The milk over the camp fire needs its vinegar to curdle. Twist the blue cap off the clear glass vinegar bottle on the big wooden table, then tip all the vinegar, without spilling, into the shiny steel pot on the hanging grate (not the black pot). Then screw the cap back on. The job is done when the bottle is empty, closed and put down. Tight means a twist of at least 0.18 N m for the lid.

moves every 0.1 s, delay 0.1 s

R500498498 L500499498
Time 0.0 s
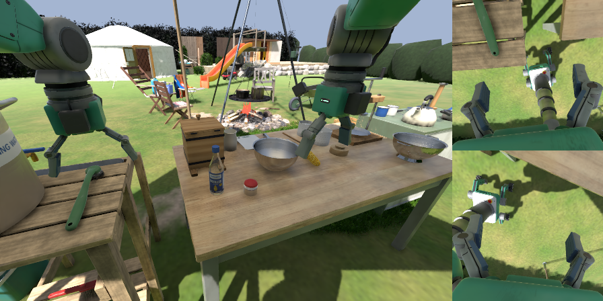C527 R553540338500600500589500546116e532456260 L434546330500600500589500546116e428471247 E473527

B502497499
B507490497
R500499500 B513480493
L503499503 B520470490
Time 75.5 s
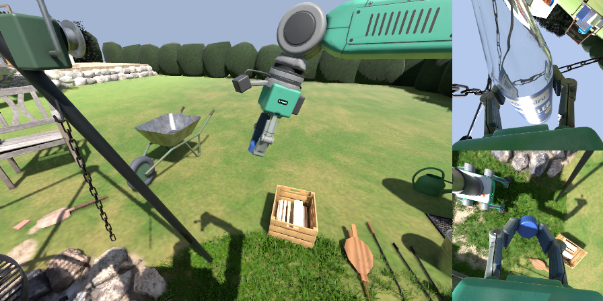C527 R518539340472596499497500600031e603490291 L257601260403478495488567427064e366553285 E500527

hold
hold
hold
hold
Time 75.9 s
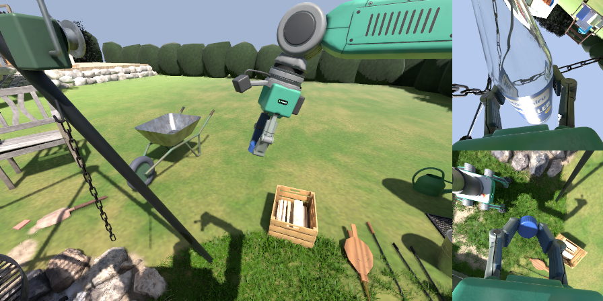C527 R518539340472596499497500600031e603490291 L257601260403478495488567427064e366553285 E500527

hold
hold
hold
hold
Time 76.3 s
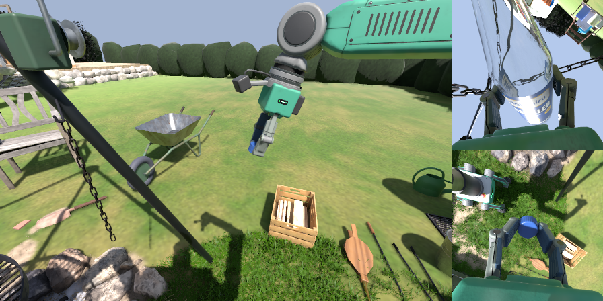C527 R518539340472596499497500600031e603490291 L257601260403478495488567427064e366553285 E500527

L501499496503500499500
L500502492507500499500
L499506486512500498500
L499510482517500497500
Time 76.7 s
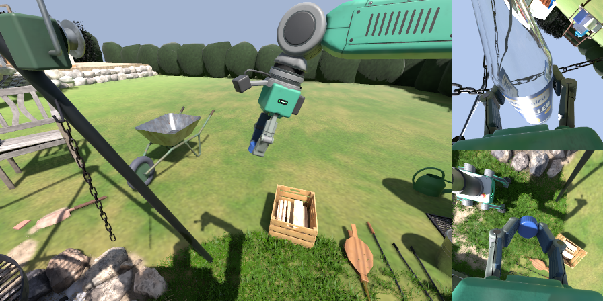C527 R518539340472596499497500600031e603490291 L256603257402481493490574434064e364553283 E500527

L498513478522500497500
L498515477525500496500
L498514477525500496500
L499512479525500495500e484491481
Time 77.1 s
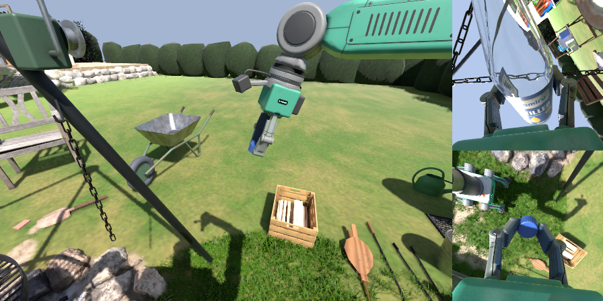C527 R518539340472596499497500600031e603490291 L255611248401489488494593464064e358551277 E500527

L499510482526500495500
L499508484526500496500
L499507486526500496500
L499505486526500496500
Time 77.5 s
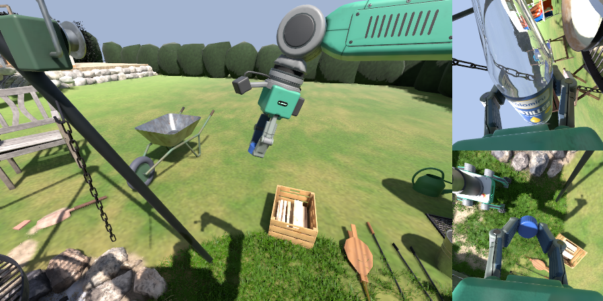C527 R518540340472596499497500600031e603490292 L254617241401503486502600508064e352546269 E500527

L499503486526500496500
L499501485526500496500
L499499484526500496500
L500498484526500496500
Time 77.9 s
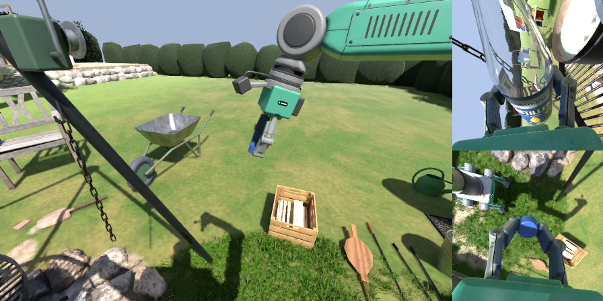C527 R518540340472596499497500600031e603490292 L253619235401512488507591541064e347539261 E500527

L505496484525500496500
L512493484524500496500
L523490486522500497500
L534487487520500497500
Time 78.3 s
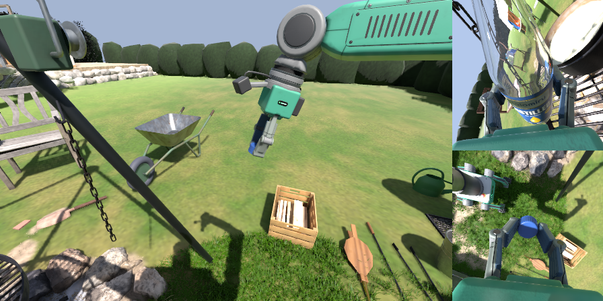C527 R518540340472596499497500600031e603490292 L260617228403522496512567573064e346531255 E500527

L545484489518500498500
L552481491516500498500e506478503
L554481493515500498500
L552481496515500498500
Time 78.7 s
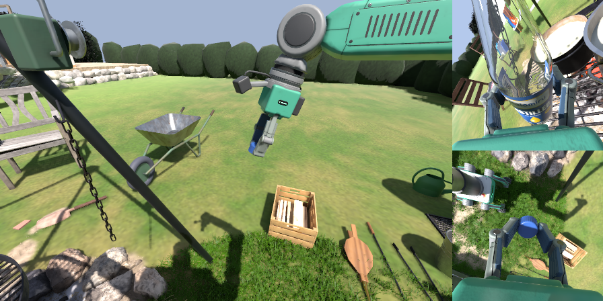C527 R518539341472596499497501600031e603490292 L279611225404527501515549586064e348519257 E500527

L545483507513503498500
L538487521510506498500
L529490538506510498500
L521493552504513497500
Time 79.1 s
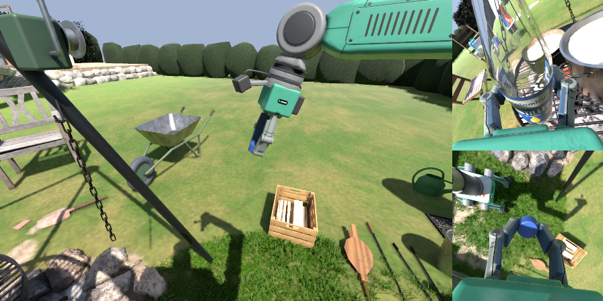C527 R518539341472596499497500600031e603490292 L296605237406530516526534590064e352512261 E500527

R502499499500501500500 L516494562502515497500e514486514
R503499498500503500500 L515495566501516497500
R504498496501506499500 L517495565502516497500
R506498495501508499500 L520494564502516497500
